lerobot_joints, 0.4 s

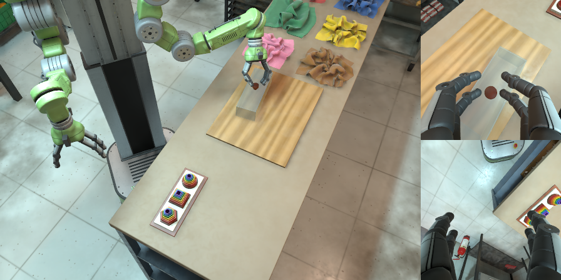R joints 2 -29 96 57 105 165 21, 469 -210 274, 11 0 -99, 15 99 1, 126, tips 18 -74 147, 18 74 147, -18 74 147, -18 -74 147. L joints 81 -17 48 78 90 -140 61, 270 530 130, 53 -13 -84, -24 -97 0, 35, tips 18 26 147, 18 -25 147, -18 -25 147, -18 25 146. Torso joints 811. Base. Camera 1213 -29 1237, -54 19 -82, 37 93 -2
{"right_j1.pos": 2.0, "right_j2.pos": -28.6, "right_j3.pos": 96.3, "right_j4.pos": 57.2, "right_j5.pos": 104.8, "right_j6.pos": 165.0, "right_j7.pos": 21.4, "right_grip.pos": 100, "right_thumb_x.pos": 18.4, "right_thumb_y.pos": -73.8, "right_thumb_z.pos": 146.7, "right_index_x.pos": 18.4, "right_index_y.pos": 73.7, "right_index_z.pos": 146.7, "right_middle_x.pos": -18.4, "right_middle_y.pos": 73.7, "right_middle_z.pos": 146.7, "right_ring_x.pos": -18.4, "right_ring_y.pos": -73.7, "right_ring_z.pos": 146.7, "left_j1.pos": 81.4, "left_j2.pos": -17.0, "left_j3.pos": 48.2, "left_j4.pos": 78.4, "left_j5.pos": 89.5, "left_j6.pos": -140.3, "left_j7.pos": 61.0, "left_grip.pos": 28, "left_thumb_x.pos": 18.4, "left_thumb_y.pos": 25.5, "left_thumb_z.pos": 146.6, "left_index_x.pos": 18.4, "left_index_y.pos": -25.2, "left_index_z.pos": 146.6, "left_middle_x.pos": -18.4, "left_middle_y.pos": -25.3, "left_middle_z.pos": 146.6, "left_ring_x.pos": -18.4, "left_ring_y.pos": 24.8, "left_ring_z.pos": 146.3, "t1.pos": 811.5, "forward.pos": 0.0, "left.pos": 0.0, "turn_left.pos": 0.0}

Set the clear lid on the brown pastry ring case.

{"right_j1.pos": 2.0, "right_j2.pos": -28.6, "right_j3.pos": 96.3, "right_j4.pos": 57.2, "right_j5.pos": 104.8, "right_j6.pos": 165.0, "right_j7.pos": 21.4, "right_grip.pos": 100, "right_thumb_x.pos": 18.4, "right_thumb_y.pos": -73.8, "right_thumb_z.pos": 146.7, "right_index_x.pos": 18.4, "right_index_y.pos": 73.6, "right_index_z.pos": 146.7, "right_middle_x.pos": -18.4, "right_middle_y.pos": 73.6, "right_middle_z.pos": 146.7, "right_ring_x.pos": -18.4, "right_ring_y.pos": -73.6, "right_ring_z.pos": 146.7, "left_j1.pos": 81.4, "left_j2.pos": -16.7, "left_j3.pos": 47.1, "left_j4.pos": 78.6, "left_j5.pos": 88.5, "left_j6.pos": -139.2, "left_j7.pos": 59.8, "left_grip.pos": 28, "left_thumb_x.pos": 18.4, "left_thumb_y.pos": 24.9, "left_thumb_z.pos": 146.7, "left_index_x.pos": 18.4, "left_index_y.pos": -25.5, "left_index_z.pos": 146.4, "left_middle_x.pos": -18.4, "left_middle_y.pos": -25.6, "left_middle_z.pos": 146.4, "left_ring_x.pos": -18.4, "left_ring_y.pos": 25.1, "left_ring_z.pos": 146.3, "t1.pos": 811.5, "forward.pos": -0.1, "left.pos": -0.1, "turn_left.pos": 0.0}
